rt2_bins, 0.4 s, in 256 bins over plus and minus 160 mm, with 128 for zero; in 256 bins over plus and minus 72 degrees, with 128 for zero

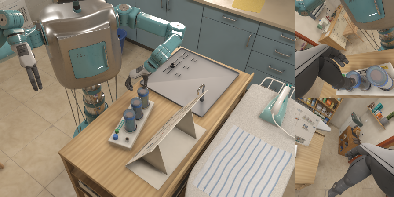R 442 -273 443, 0 0 -100, 100 0 0, 96, tips 15 -12 123, 21 106 124, 4 106 125. L 434 147 215, 2 -2 -100, 36 93 -1, 46, tips 15 -16 124, 24 -77 126, 7 -77 126. Base. Camera 1342 -221 1142, -63 29 -72, 43 90 0

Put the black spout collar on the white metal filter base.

0 128 128 128 128 128 128 0 128 128 128 128 128 128 128 128 128 83 186 108 128 128 117 134 128 128 128 128 128 128 128 128 128 128 128 128
